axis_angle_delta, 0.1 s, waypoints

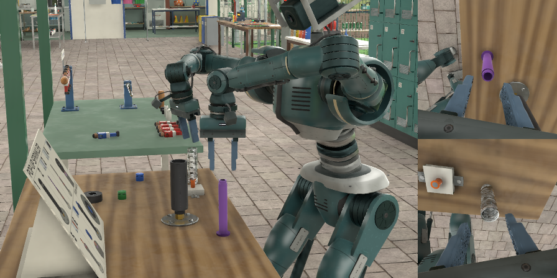R 273 -316 154, -20 0 -98, 0 -100 0, 52. L 426 141 181, 1 0 -100, 85 -52 1, 42. Base. Camera 1274 1575 608, -48 -85 -21, -87 49 -1

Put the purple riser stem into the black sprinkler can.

right position: 0.0 0.0 -0.1; rotation: 0.10 -0.99 0.00 0.6
left position: 0.2 0.1 -3.3; rotation: -0.61 0.79 0.03 0.5
base: 0.0 0.0 0.0
